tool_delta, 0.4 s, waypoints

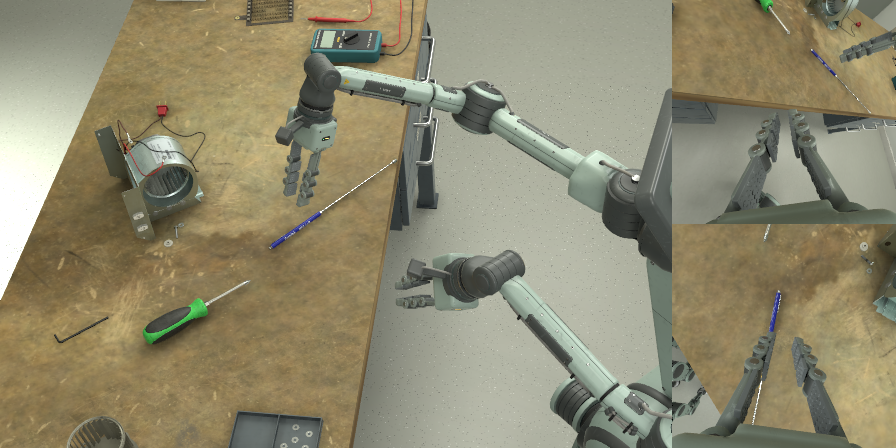R -222 1485 1430, -29 93 -25, -64 0 76, 26. L -30 1449 1146, -57 70 44, 1 -53 85, 15. Camera 2452, -8 74 67, 99 10 0

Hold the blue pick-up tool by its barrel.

R500485521500501499500 L500500500499500501500
